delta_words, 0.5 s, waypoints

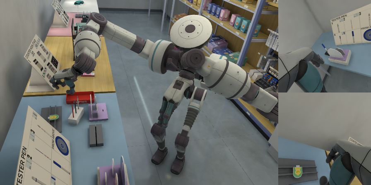R -374 708 1049, -13 98 12, -94 -16 30, 28, tips 24 25 134, 24 91 136, 8 54 93. L 176 597 760, 0 100 0, 50 0 87, 119, tips 22 14 152, 30 -130 154, 6 -130 154. Base. Camera 887, 4 55 84, 100 -8 0

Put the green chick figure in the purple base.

R left 44 down 56 near 35 tipnear 5 cw 32 tipright 2 close 1t500500500i500500500m500500500 L right 0 tipaway 0
